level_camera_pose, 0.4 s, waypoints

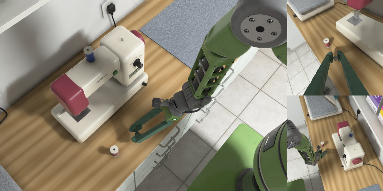R -12 991 329, -59 79 -15, -24 0 97, 19. Camera 1055, 1 90 45, 100 -1 0
R497748332441579485476500597019

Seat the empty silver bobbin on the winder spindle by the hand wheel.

R494714347440580492487500599001
